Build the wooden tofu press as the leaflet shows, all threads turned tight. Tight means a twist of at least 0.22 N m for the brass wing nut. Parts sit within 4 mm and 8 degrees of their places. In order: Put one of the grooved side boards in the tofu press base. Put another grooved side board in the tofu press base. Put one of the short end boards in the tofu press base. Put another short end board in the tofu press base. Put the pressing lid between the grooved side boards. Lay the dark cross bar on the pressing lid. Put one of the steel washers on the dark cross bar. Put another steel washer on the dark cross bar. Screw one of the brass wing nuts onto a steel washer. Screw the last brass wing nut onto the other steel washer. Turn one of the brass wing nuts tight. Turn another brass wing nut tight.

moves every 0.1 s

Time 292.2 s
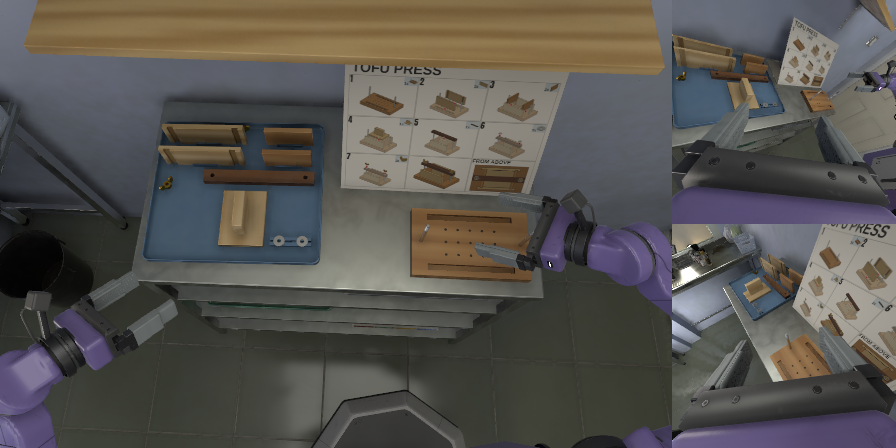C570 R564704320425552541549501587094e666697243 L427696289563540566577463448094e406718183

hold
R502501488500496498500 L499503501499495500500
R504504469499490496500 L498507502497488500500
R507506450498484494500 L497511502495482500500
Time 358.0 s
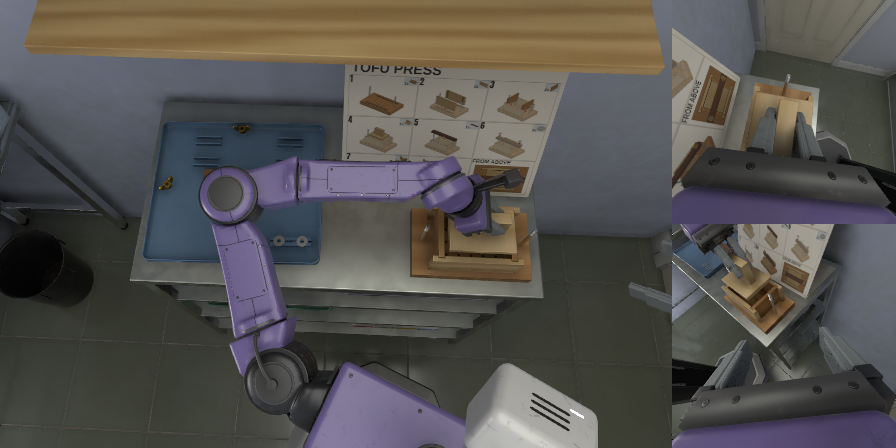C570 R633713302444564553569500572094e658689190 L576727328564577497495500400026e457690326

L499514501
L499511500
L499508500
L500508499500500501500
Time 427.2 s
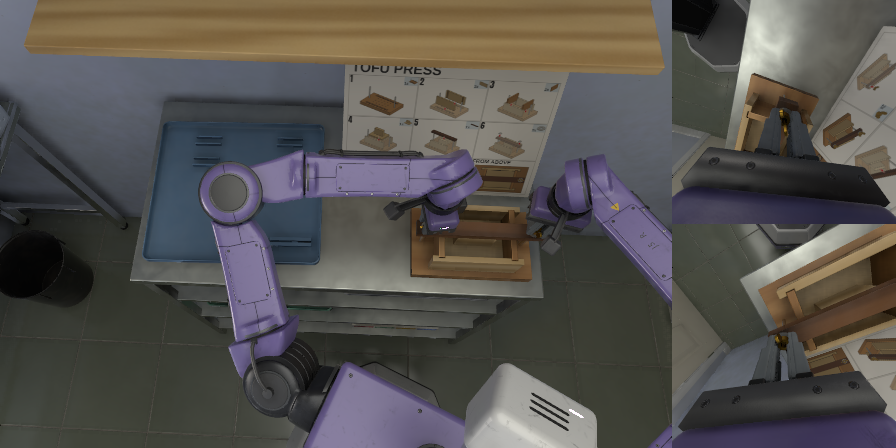C570 R596734327500600500405500531015e626666250 L544734330500600500490500600015e460677322

R500500500500545500500 L500500500500543500500
R500500500500561500500 L500500500500558500500
R500500500500566500500 L500500500500563500500
R500500500500567500500 L500500500500564500500
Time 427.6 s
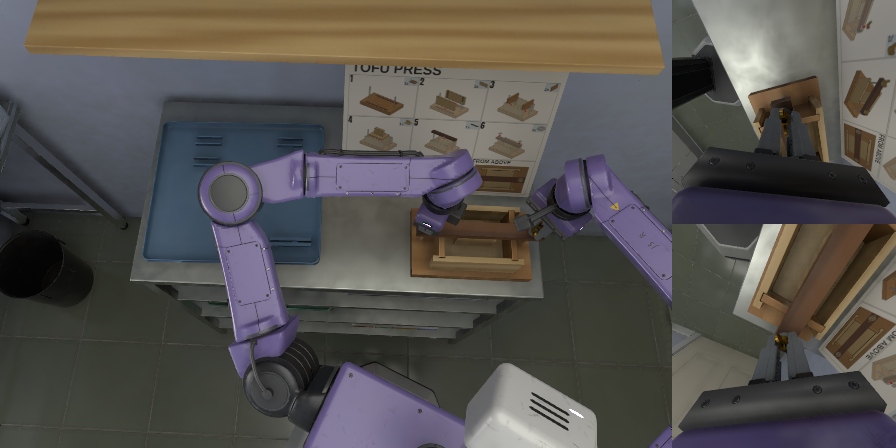C570 R596734327500600500449500586015e626665250 L544734330500600500556500583015e460676322

R500500500500567500500e495494500 L500500499500564500500
R500500500500566500500 L500500499500564501500
R500500500500566500500 L500500499500564501500
R500500500500566500500 L500500499500564500500
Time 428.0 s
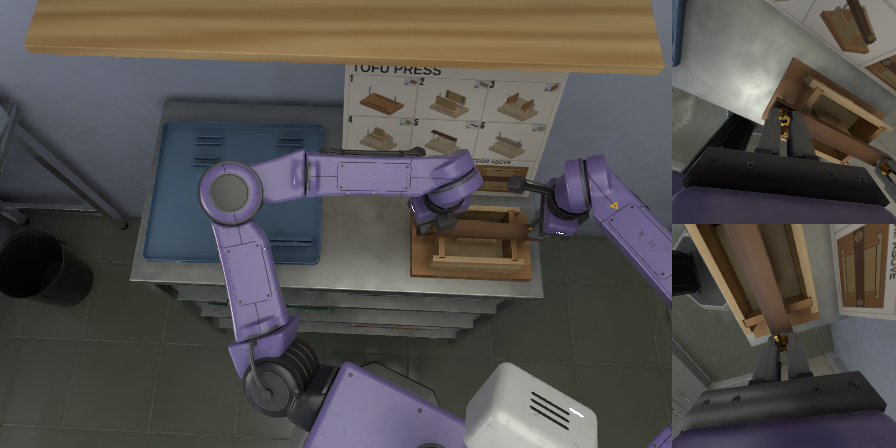C570 R596734327500600500519500598015e624663249 L544734330500600500596500527015e460674321

R500500500500567500500 L500500499500564500500
R500500500500567500500e493493499 L499500499500564500500
R500500500500567500500 L499500499500564500500
R500500500500567500500 L499500499500564500500
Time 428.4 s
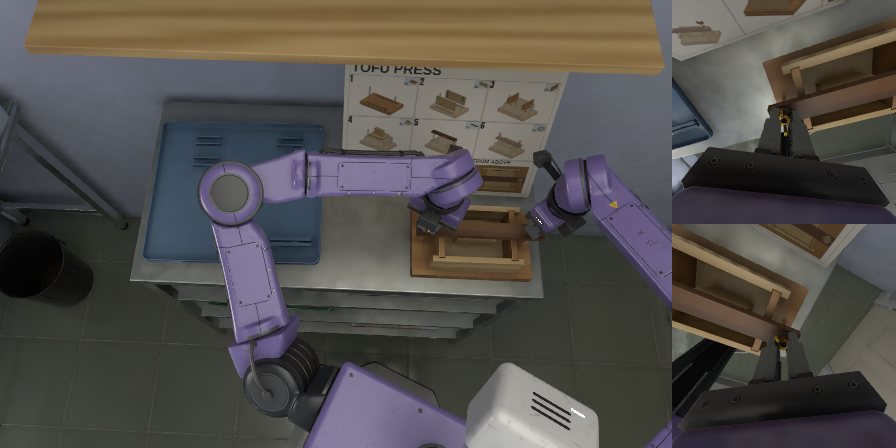C570 R596734327500600500586500552015e622661249 L544734330500600500587500450015e460673321

R500500499500567500500 L499500499500564501500
R500500499500567500500 L499500499500564501500
R500500499500566500500e490492499 L499500499500564500500
R500500499500566500500 L499500500500564500500
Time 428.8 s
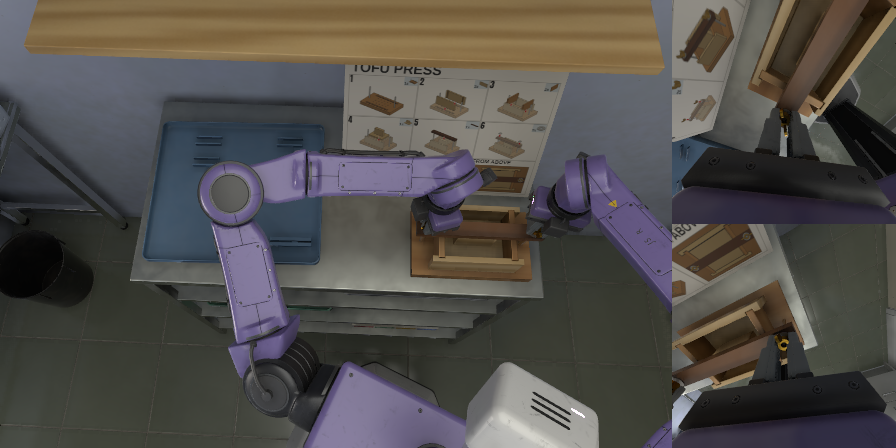C570 R596734327500600500592500462015e620659249 L544734330500600500515500401015e461672321

R500500499500567500500 L499500500500564500500
R499500499500567500500 L499500500500564500500
R499500499500567500500e487492499 L499500500500564500500
R499500500500567500500 L499500500501564500500
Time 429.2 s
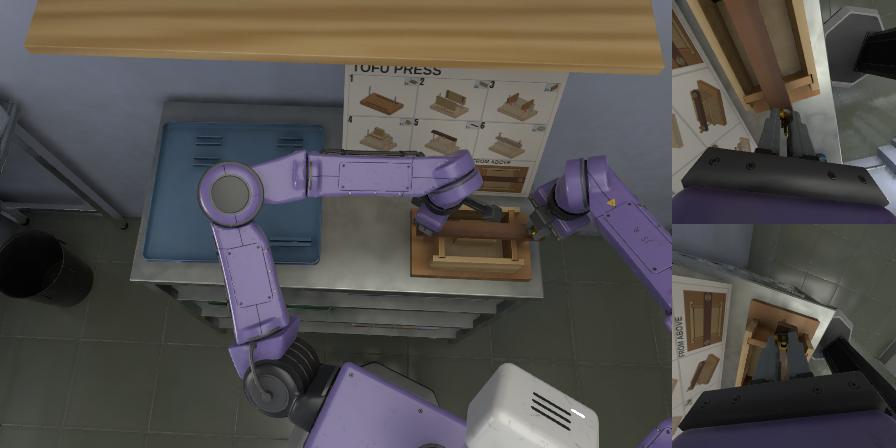C570 R596734327500600500534500406015e616656249 L544734330500600500439500421015e461672320

R499500500500567500500 L499500500501564500500
R499500500500566500500 L499500500500564500500
R499500500500566500500e484492500 L499500500500564500500
R499500500500566500500 L499500501500564500500
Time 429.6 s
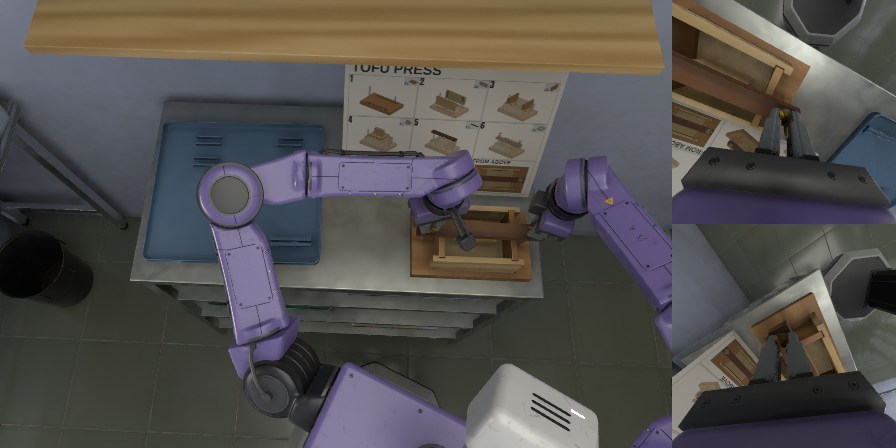C570 R596734327500600500453500412015e611654248 L544734330500600500401500488015e461671320

R499500500500567500500 L499501501500564500500
R499500500500567500500 L499501501500564500500
R499500500500563500500e480493500 L500501501501561500500
R499500500500543500500 L500500501501542500500
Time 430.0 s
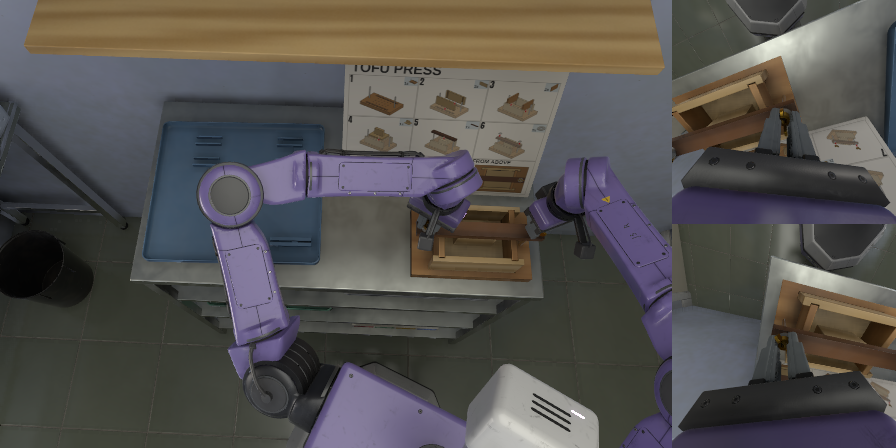C570 R596734327500600500404500472015e604651248 L544734330500600500421500561015e461671320

R500500500500521500539 L500500500500521500539
R500500500500506500500
hold
R500500500 L500500500
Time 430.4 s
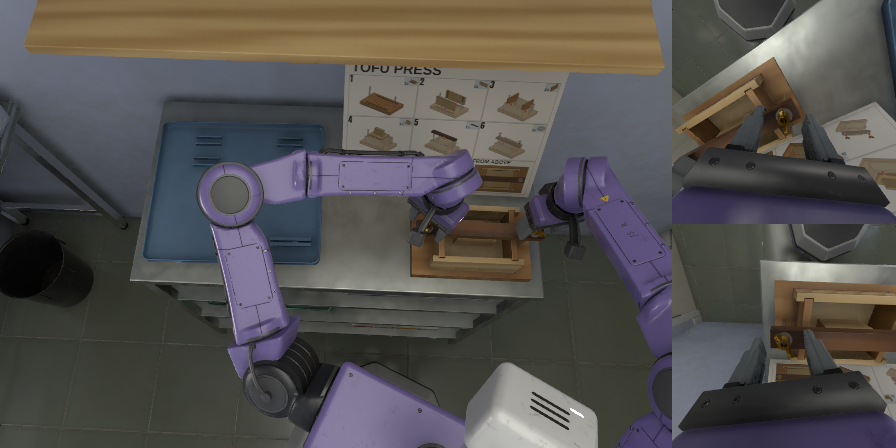C570 R596734327500600500402500483054e602650248 L544734330500600500427500569054e461670320

R500500500500496500500 L500500500501496500500
R500500500500477500500 L500500500501477500500
R500500500500455500500 L500500500500455500500
R500500500500439500500 L500500500500439500500e499505502
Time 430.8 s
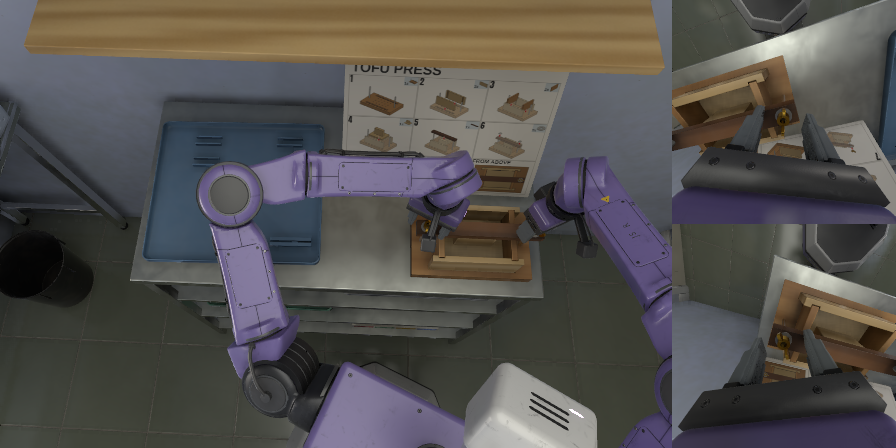C570 R596734327500600500413500450054e605651248 L544734330500600500408500540054e461670320

R500500500500434500500 L500500500500434500500
R500500500500433500500 L500500500500433500500
R500499500500434500500e515506500 L500500500500433500500
R500500500500434500500 L500500500500433499500
